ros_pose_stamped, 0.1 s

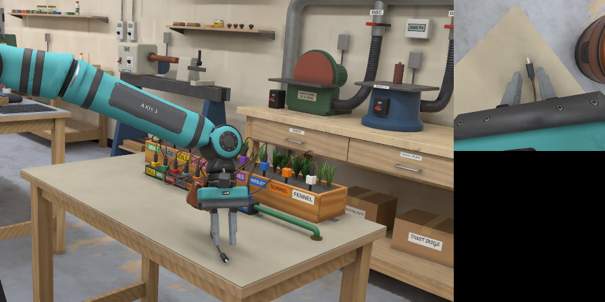R 524 -448 47, -22 -28 -93, -79 61 0, 28. Camera -398 -1068 505, 81 55 -22, 57 -82 6
pose: {position: {x: 0.5235, y: -0.4476, z: 0.0467}, orientation: {x: 0.433, y: -0.883, z: 0.079, w: 0.165}}
gripper: {position: 0.0276}

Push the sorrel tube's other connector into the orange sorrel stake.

pose: {position: {x: 0.5224, y: -0.4480, z: 0.0196}, orientation: {x: 0.433, y: -0.883, z: 0.078, w: 0.164}}
